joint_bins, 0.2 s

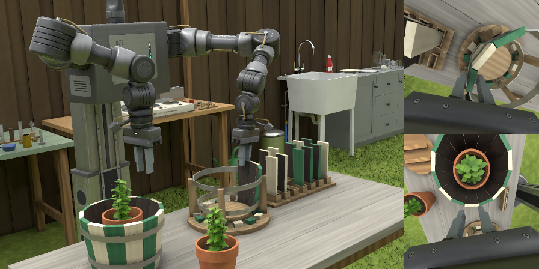R joints 102 40 -118 117 -67 -1 -105, 460 -281 277, 1 1 -100, -100 0 -1, 30. L joints 89 30 -120 107 -54 -7 -13, 466 192 180, 0 -13 -99, 4 -99 13, 24. Torso joints 894. Base. Camera 1523 -1237 684, -64 73 -22, 76 65 -4

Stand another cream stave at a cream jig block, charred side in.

128 128 128 128 128 128 128 69 139 135 130 135 121 134 125 63 128 128 128 128
